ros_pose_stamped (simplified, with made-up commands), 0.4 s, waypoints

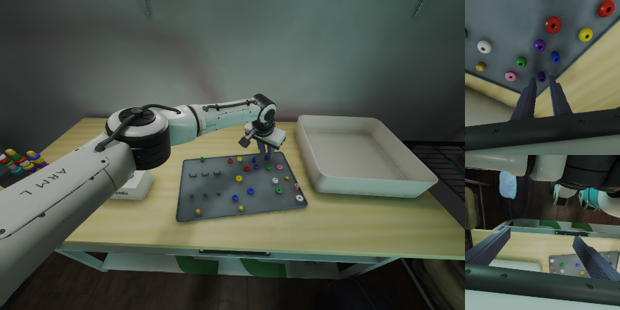R 201 -280 355, 0 0 -100, 0 100 0, 128. L 650 -76 40, 32 -20 -93, 54 84 0, 25. Base. Camera 152 9 504, 71 8 -70, 11 -99 0
right_pose: {position: {x: 0.2007, y: -0.2800, z: 0.3551}, orientation: {x: 0.001, y: 1.000, z: 0.002, w: 0.000}}
right_gripper: {position: 0.1280}
left_pose: {position: {x: 0.6499, y: -0.0761, z: 0.0398}, orientation: {x: 0.276, y: 0.942, z: -0.054, w: 0.184}}
left_gripper: {position: 0.0252}
base: {forward: 0.0000, left: 0.0000, turn_left: 0.000}

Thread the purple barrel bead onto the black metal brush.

right_pose: {position: {x: 0.2007, y: -0.2803, z: 0.3552}, orientation: {x: 0.001, y: 1.000, z: 0.002, w: 0.000}}
left_pose: {position: {x: 0.6498, y: -0.0764, z: 0.0234}, orientation: {x: 0.276, y: 0.942, z: -0.054, w: 0.184}}
base: {forward: -0.0001, left: 0.0000, turn_left: 0.000}
